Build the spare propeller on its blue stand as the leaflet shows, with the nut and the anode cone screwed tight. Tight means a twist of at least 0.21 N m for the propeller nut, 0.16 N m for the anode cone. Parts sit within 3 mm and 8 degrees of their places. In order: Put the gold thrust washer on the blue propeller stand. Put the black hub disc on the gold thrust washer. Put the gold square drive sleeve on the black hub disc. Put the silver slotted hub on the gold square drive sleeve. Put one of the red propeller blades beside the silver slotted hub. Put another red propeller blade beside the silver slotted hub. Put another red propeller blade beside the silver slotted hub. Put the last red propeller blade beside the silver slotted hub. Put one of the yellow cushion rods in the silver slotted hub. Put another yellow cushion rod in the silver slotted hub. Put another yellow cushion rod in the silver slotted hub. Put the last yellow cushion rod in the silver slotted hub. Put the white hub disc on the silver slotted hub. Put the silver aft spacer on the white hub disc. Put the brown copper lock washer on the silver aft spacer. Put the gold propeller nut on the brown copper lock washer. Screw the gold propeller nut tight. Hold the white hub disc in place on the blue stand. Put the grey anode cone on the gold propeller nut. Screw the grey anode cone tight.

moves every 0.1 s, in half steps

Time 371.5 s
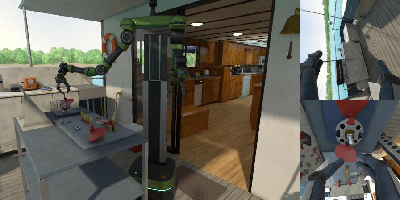C512 R311565654533593481562494579028t500477646i512522647m488522646e389517678 L557533546499537407501593537126t500575645i512426647m488426647e559539666

R498528476514500523500
R496536468518500529500
R498540468518500529500
R497538474514500523500
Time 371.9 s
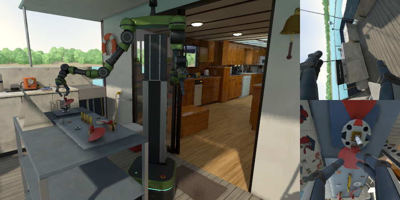C512 R310570649519598490562496578028t500477646i512522647m488522646e395521674 L557533545499537407501593537126t500575645i512426647m488426647e559539666

R498536486
R499534494504500507500
R502534500
R502532500500500502500
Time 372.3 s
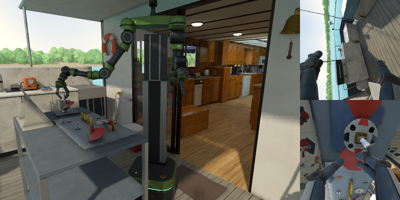C512 R309576648514599492562497578028t500477646i512522647m488522646e398523673 L557533546499537407501593537126t500575645i512426647m488426647e559539666

R502526500
R502520500
hold
R500506502
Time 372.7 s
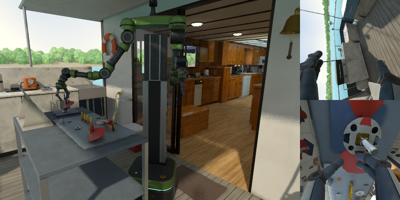C512 R309579647514599492562497578028t500477646i512522647m488522646e399524673 L557533545499537407501593537126t500575645i512426647m488426647e559539666

hold
hold
R500490502
R502472500
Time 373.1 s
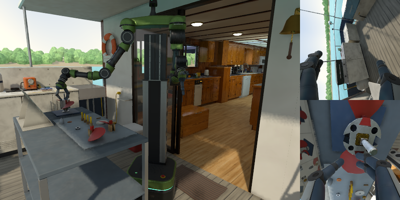C512 R309578648514599492562497578028t500477646i512522646m488522646e399524673 L557533545499537407501593537126t500575645i512426647m488426647e559539666

R502442500
R502422500
R500424502
R500442502
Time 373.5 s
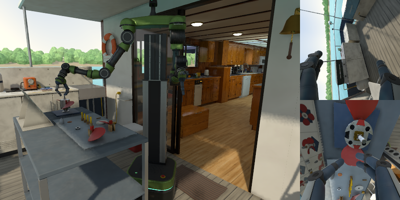C512 R309568648513599492562498578028t500477646i512522647m488522646e398523673 L557533545499537407501593537126t500575645i512426647m488426647e559539666

R502468501
hold
hold
hold
R505502495503492505500
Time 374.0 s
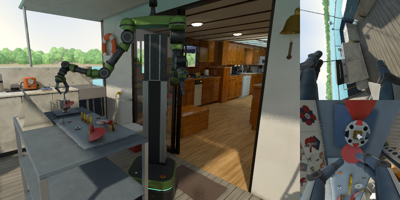C512 R309564648514599492562497578028t500477646i512522647m488522646e398523673 L557533545499537407501593537126t500575645i512426647m488426647e559539666

R509504487509482512500
R518508473519464526500
R525512461528446538500
R534514446535430547500
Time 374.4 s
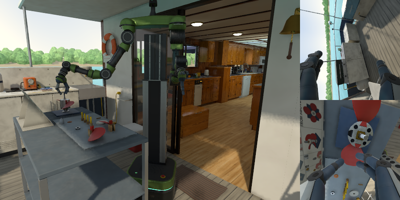C512 R311565645506600500553497585028t500477646i512522647m488522646e402526671 L557533546499537407501593537126t500575645i512426647m488426647e559539666

R538514439539420550500
R540510432542416551500
R541506428542414551500
R543500425541412549500
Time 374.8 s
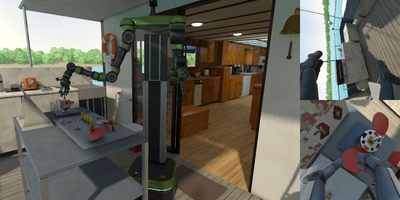C512 R316567636473595517513487598028t500477646i512522647m488522646e416532666 L557533545499537407501593537126t500575645i512426647m488426647e559539666

R544498423543412547500
R546494420542412545500
R547494418542414543500
R549492417539414542500
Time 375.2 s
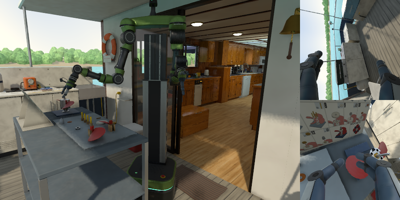C512 R323565621437576514469458585028t500477646i512522647m488522646e428536666 L557533545499537407501593537126t500575645i512426647m488426647e559539666

R553492414541414539500
R556492413541414539500
R560492412540414537500
R565494413540414537500
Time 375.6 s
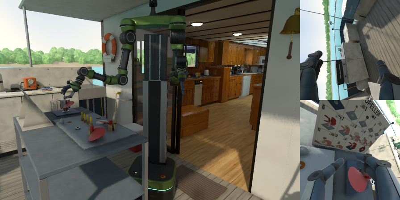C512 R332563607419559494447432551028t500477646i512522647m488522646e436538667 L557533545499537407501593537126t500575645i512426647m488426647e559539666

R567496413540414535500
R571498414540414535500
R573502415539416533500
R578506416539416533500
